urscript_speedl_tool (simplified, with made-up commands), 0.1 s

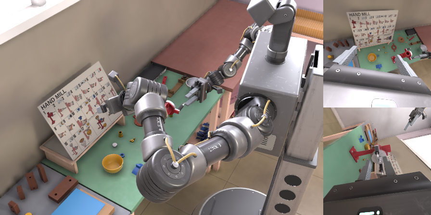R 124 1080 1307, -67 2 -74, 0 -100 -2, 34. L -150 791 937, -40 66 64, 85 0 53, 110. Base. Camera 1908, 0 65 76, 100 0 0

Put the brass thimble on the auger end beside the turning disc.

right: speedl(in_tool([-0.017, -0.012, -0.024, 0.30, 0.13, -0.27]), a=5)
right: rq_move(176)
left: speedl(in_tool([0.000, 0.000, 0.000, 0.00, 0.00, 0.00]), a=5)
left: rq_move(0)
set_base([0.000, 0.000, 0.00])
